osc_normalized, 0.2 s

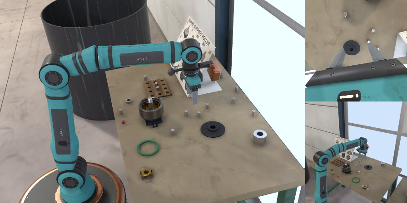R 677 -90 177, 0 1 -100, 0 100 1, 70. Base. Camera 344 -1288 1063, 11 80 -59, 98 -20 -10

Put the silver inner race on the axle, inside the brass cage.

[0.230, -0.163, -0.059, 0.000, 0.000, 0.000, -0.27, 0.000, 0.000, 0.000]
